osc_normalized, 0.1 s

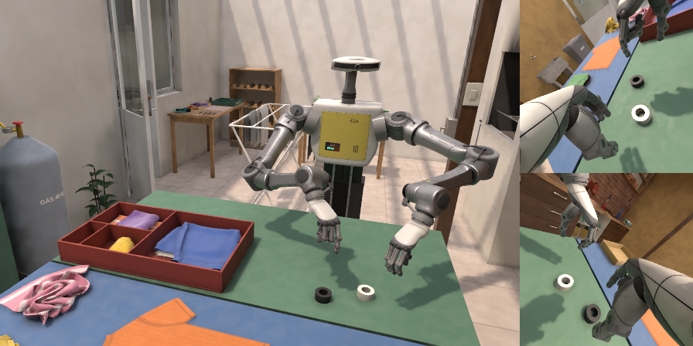R 714 28 969, 9 7 -99, 77 63 12, 50, tips 11 5 134, 16 95 135, 7 47 80, -11 44 72. L 726 250 945, -3 3 -100, -80 60 4, 48, tips 13 -19 134, 25 -83 136, 7 -84 135, -11 -83 131. Base. Camera 1790 115 1595, -90 -27 -34, -30 95 2

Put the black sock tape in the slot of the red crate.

[0.016, 0.001, -0.032, -0.006, 0.007, -0.005, 0.17, 0.001, 0.007, 0.000, 0.000, -0.010, 0.000, 0.000, 0.000, 0.000, 0.000, 0.000, 0.000, 0.003, -0.039, -0.022, 0.005, 0.010, 0.007, 0.15, -0.003, 0.017, 0.005, 0.000, 0.000, 0.000, 0.000, 0.009, 0.002, 0.000, 0.007, 0.000, 0.000, 0.000, 0.000]
